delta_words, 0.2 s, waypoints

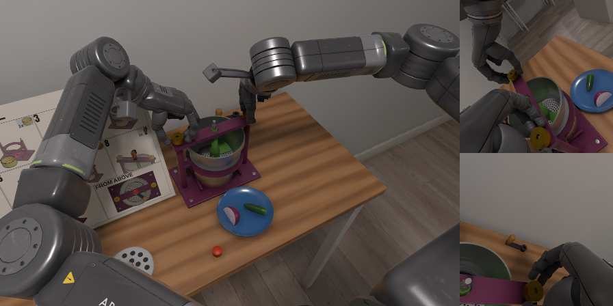R 54 479 556, 0 100 0, -8 0 100, 28, tips 14 25 124, 24 68 125, 5 68 125, -10 42 56, -22 41 51. L -102 480 472, 0 100 0, -92 0 -38, 29, tips 17 -24 124, 25 -68 125, 6 -68 125, -10 -43 56, -22 -41 51. Base. Camera 666, 2 75 67, 100 -2 0

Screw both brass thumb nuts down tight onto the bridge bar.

R right 0 tipaway 0 close 1t500501500i500499500m500500500r500499502l500500503 L left 1 up 1 tipaway 0 close 1t499499500i499499500m500500500r500501504l501503503 B500500500
